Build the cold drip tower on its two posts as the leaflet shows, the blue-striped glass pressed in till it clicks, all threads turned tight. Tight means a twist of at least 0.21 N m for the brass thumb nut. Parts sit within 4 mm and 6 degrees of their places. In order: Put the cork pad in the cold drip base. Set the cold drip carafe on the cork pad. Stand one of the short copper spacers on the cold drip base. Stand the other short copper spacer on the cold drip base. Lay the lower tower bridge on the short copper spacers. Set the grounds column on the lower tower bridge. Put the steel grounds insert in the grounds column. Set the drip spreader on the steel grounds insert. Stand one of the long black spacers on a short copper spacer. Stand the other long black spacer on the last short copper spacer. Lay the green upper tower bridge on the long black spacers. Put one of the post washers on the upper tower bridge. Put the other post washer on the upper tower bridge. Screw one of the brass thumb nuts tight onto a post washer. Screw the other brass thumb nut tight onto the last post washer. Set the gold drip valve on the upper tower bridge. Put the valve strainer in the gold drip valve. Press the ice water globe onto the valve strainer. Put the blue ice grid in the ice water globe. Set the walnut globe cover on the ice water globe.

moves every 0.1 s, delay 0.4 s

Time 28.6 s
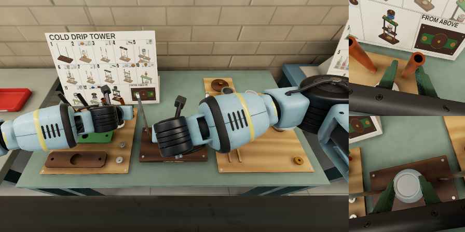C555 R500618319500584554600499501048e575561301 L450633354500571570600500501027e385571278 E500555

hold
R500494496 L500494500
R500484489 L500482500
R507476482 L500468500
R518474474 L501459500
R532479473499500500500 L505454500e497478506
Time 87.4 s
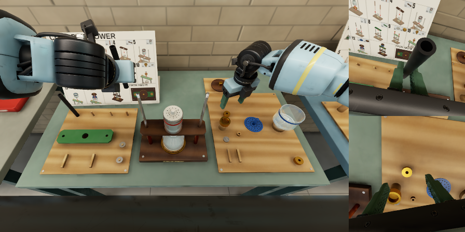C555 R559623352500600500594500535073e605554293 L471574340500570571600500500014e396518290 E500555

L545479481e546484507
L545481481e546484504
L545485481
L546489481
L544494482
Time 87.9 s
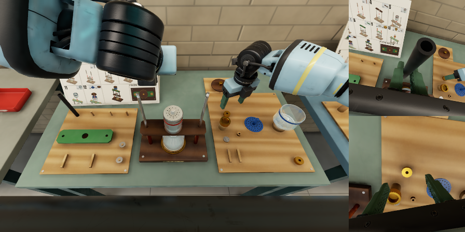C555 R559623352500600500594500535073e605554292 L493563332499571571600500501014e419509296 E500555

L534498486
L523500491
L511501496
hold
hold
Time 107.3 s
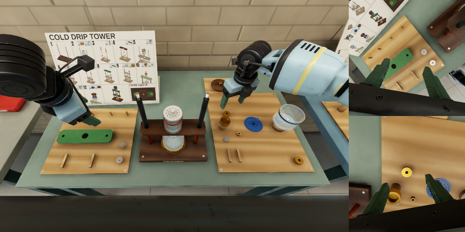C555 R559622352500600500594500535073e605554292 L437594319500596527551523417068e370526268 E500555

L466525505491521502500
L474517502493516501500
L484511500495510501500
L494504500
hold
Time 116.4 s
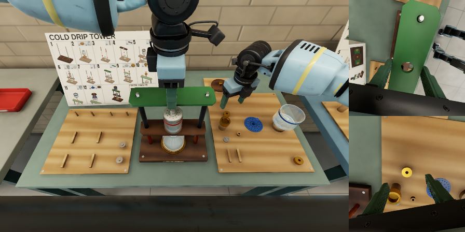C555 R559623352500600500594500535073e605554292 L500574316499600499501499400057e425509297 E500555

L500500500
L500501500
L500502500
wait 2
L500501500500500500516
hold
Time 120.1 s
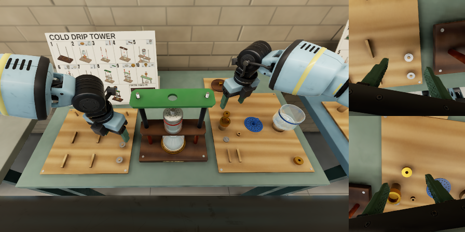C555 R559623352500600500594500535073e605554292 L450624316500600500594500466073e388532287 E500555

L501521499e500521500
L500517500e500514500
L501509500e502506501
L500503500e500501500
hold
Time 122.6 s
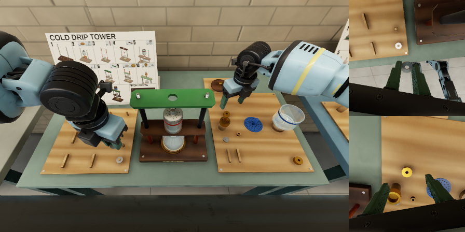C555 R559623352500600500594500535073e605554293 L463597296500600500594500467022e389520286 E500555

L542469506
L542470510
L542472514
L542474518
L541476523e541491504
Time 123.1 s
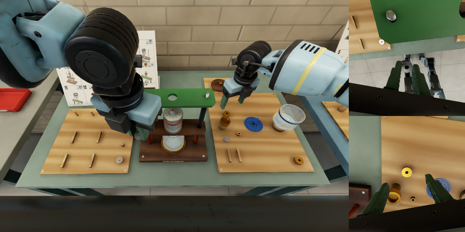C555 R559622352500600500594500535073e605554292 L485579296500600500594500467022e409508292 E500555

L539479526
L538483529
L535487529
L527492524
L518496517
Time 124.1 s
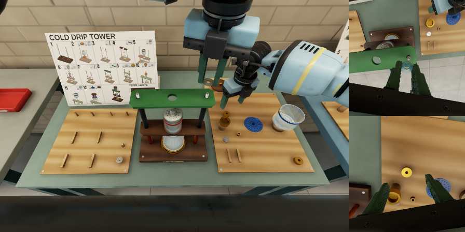C555 R559623352500600500594500535073e605554292 L521561317500600499594500467022e445506297 E500555

L500504500
L500505499
L500505499
L500505499
L501505500
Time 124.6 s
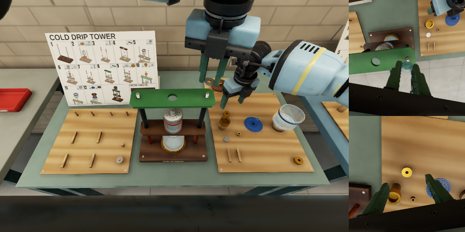C555 R559623352500600500594500535073e605554292 L521562317500600500594500467022e445506297 E500555

L501506500e502498499
L500506500501500500500e501498499
L500505499
L500504500
L500504500
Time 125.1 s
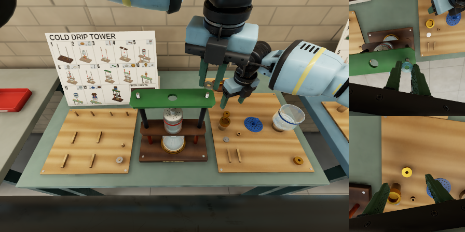C555 R559623352500600500594500535073e605554292 L521565317500600500594500467022e446507297 E500555

L500505500
L500506500
L500506500
L500505500
L500505500
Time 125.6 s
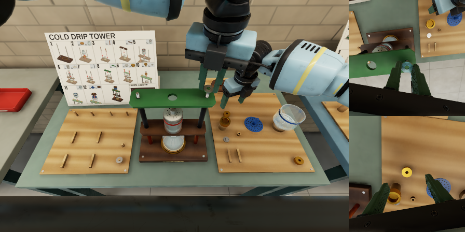C555 R559622352500600500594500535073e605554292 L521567317500600501594500467022e445507297 E500555

L500505500
L500506500
L500506500
L500505500
L500505500
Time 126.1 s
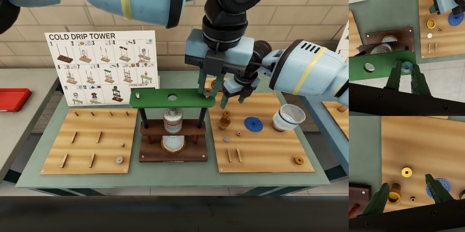C555 R559622352500600500594500535073e605554292 L521570317500600501594500466022e445508298 E500555

L500505500
hold
L500502501
hold
L499502500
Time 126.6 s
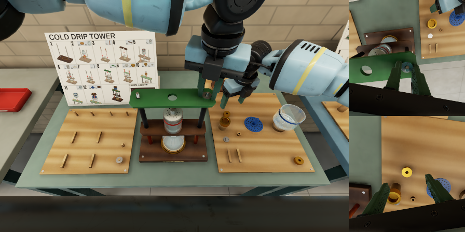C555 R559622352500600500594500535073e605554292 L521573316500600501594500467022e445510298 E500555

hold
L500502499
hold
L501502499
L500502500
hold
hold
L500501500500500500518
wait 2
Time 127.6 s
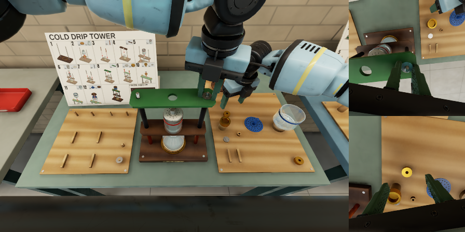C555 R559622352500600500594500535073e605554292 L521573316500600501594500466022e445510298 E500555

hold
L499494500
L499482499
L492476494e492485495
L481478485e480482494
L470487478e467485494
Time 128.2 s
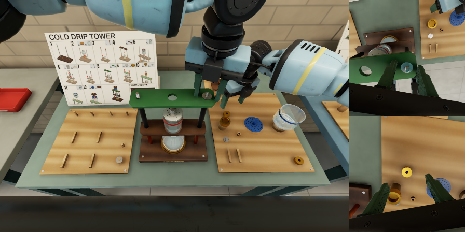C555 R559622352500600500594500535073e605554292 L521573316500600501594500466040e445510298 E500555

L462499473
L458510473
L458517475
L459524478e459507495
L460529481e464508494
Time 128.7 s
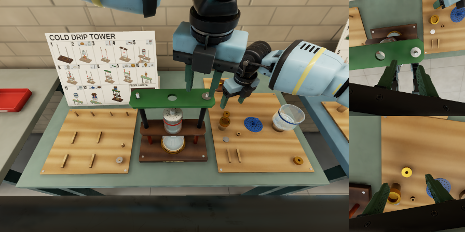C555 R559623352500600500594500535073e605554292 L509564308500600501594500467040e432503295 E500555

L461533485
L462535488
L463537491
L465538495
L466539498499501501500e473521493
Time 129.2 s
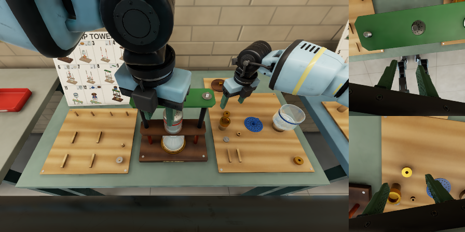C555 R559623352500600500594500535073e605554292 L487578297500600501594500467040e410507293 E500555

L466540501e472520491
L466540504500500500500
L467540507
L470540510
L473540512e485520492
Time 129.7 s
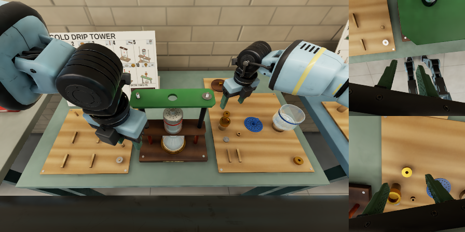C555 R559623352500600500594500535073e605554292 L469596294500600500594500466040e393519288 E500555

L479535511
L486526509
L492516506
hold
L500501500
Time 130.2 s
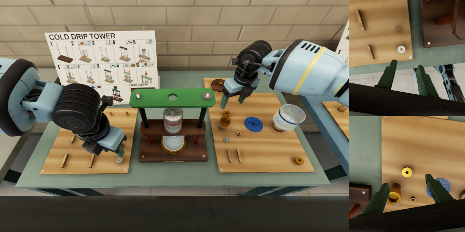C555 R559622352500600500594500535073e605554292 L453619299500600500594500466040e383531284 E500555

hold
hold
L502511499500500500503
L504522498
L503526497499500500500
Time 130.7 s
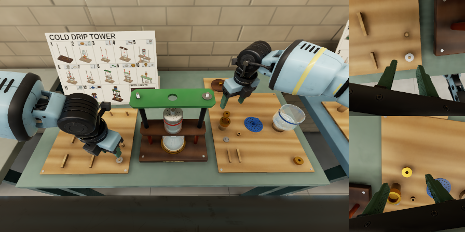C555 R559623352500600500594500535073e605554292 L450624301500600500594500466040e382534283 E500555

L502525498
L501522499e502521501
L500517500e500519499
L500509500
L500503500
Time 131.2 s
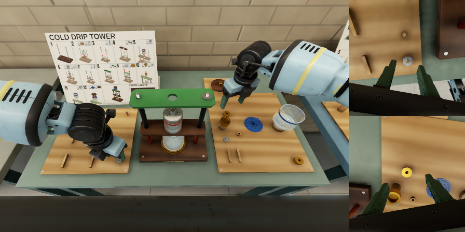C555 R559623352500600500594500535073e605554292 L451635300500600499594500466043e385540286 E500555

hold
L500500500
R500500500500500500473 L500500500500500500475
hold
hold
hold
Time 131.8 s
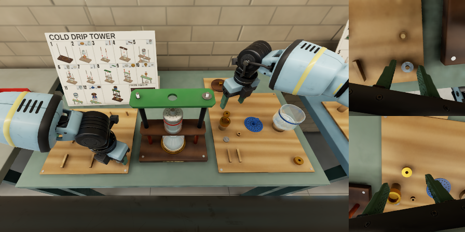C555 R559622352500600500594500535073e605554292 L451639300500600500594500466043e385545286 E500555

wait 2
L500498500500500500494
L500487500
L501474500
L503461500
L506452500e497472497
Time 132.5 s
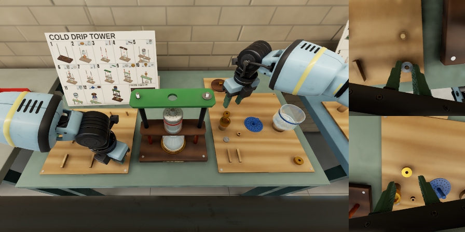C555 R559622352500600500594500535046e605554292 L451639300500600500594500466022e385545286 E500555

L508449498
L510449496
L512450495
L513450496e506472500
Re500499500 L514450497e509470500
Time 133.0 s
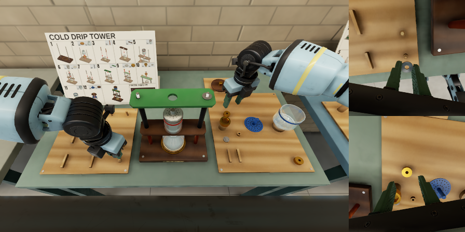C555 R559622352500600500594500535046e605554292 L453618300500600500594500466022e383533283 E500555

R500502500 L516450500500499500500
R500509500 L518452505
R500518499 L519454510
R500523499 L521456517
R500526500500501500500 L523459522e525477507
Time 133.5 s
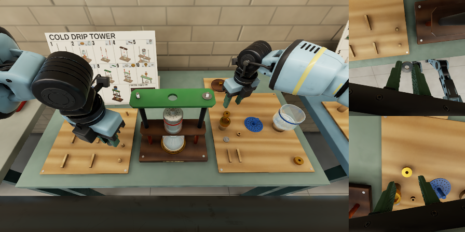C555 R559623352500600500594500535046e605554292 L460592298500600500594500466022e386518283 E500555

R500524500 L524465527
R500520500 L524472529
R500517500 L519482525
R499513500 L513490518
R500507500 L506496510
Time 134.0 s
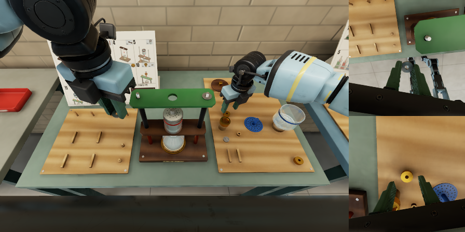C555 R559635352500600500594500534046e603560292 L473566308500600500594500467022e398507286 E500555

L502499503
R500500499
hold
hold
L499503500
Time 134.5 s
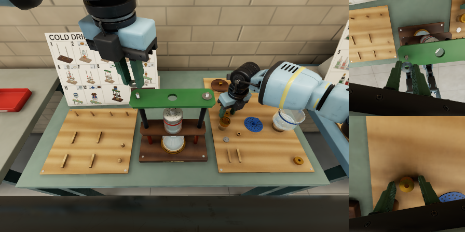C555 R559640352500600500594500534046e601562292 L479561316500600500594500467022e405505290 E500555

L499505500
L500506500
L500505500
L500505500500500501500
L500505501
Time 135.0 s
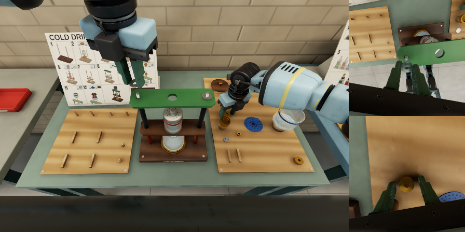C555 R559640352500600500594500534046e602562292 L479562316500600500594500467022e405506290 E500555

L500506501501500500500
L500506500
L500505500
L500505500
L500506500
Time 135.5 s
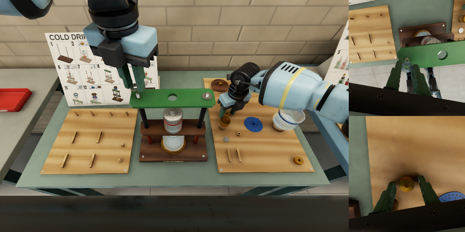C555 R559640352500600500594500534046e602562292 L479565316499600500594501467022e405507291 E500555

L499506500
L499505500
L500505500
L500506500
L500506500
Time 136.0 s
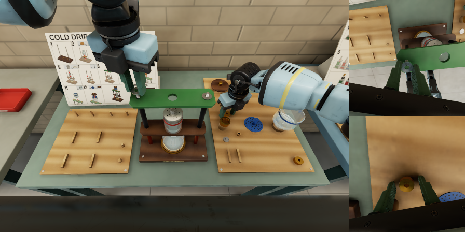C555 R559640352500600500594500534046e602562292 L479568316499600500594501467022e405509291 E500555

L500506500
L500505500e502498500
L500505500
L500505500
hold
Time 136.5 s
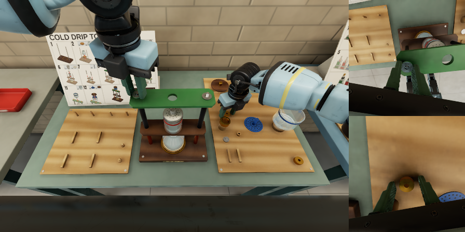C555 R559640352500600500594500534046e602562292 L479571316500600501594501467022e405510292 E500555

L500502501
L499502501
L499502500
hold
L500502499
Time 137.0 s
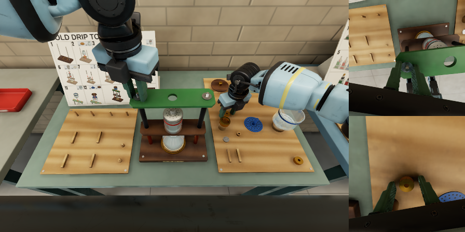C555 R559640352500600500594500534046e602563292 L479573316500600501594501467022e405510292 E500555

hold
L501502499
L500502500
hold
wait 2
L500500500
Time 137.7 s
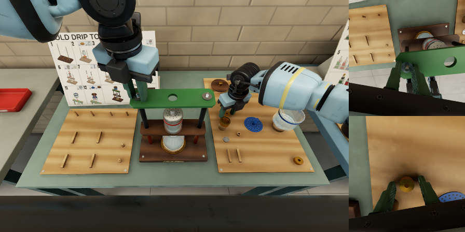C555 R559641352500600500594500534046e602563292 L479573316499600501594501467022e405510292 E500555

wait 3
R500500500500500500460 L500500500500500500518
R500500500500500500460
R500500500500500500462
hold
R500496500 L500496500
R499485500500499500500 L499485500
